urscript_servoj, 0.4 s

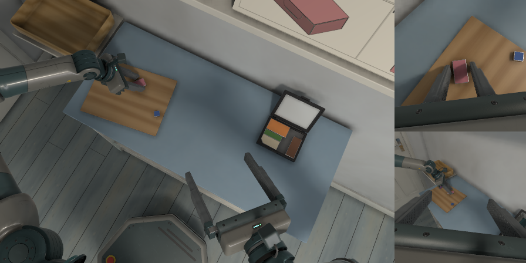R joints 74 20 -32 139 -107 90 49, 467 41 411, 39 81 -45, 85 -50 -17, 128. L joints 81 81 -96 107 -98 50 4, 584 487 29, 41 -19 -89, -41 -91 0, 44. Torso joints 649. Base. Camera 368 23 1045, 20 17 -97, 64 -77 0
servoj([1.2953, 0.3565, -0.5598, 2.4195, -1.8612, 1.5631, 0.8612]) # right
rq_move(0) # right
servoj([1.4115, 1.4060, -1.6706, 1.8747, -1.7063, 0.8657, 0.0728]) # left
rq_move(167) # left
set_torso([0.649])
set_base([0.000, 0.000, 0.0000])

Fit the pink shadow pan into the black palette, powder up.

servoj([1.4120, 1.4083, -1.6695, 1.8794, -1.7157, 0.8648, 0.0779]) # left
rq_move(209) # left
set_base([0.000, 0.000, -0.0001])
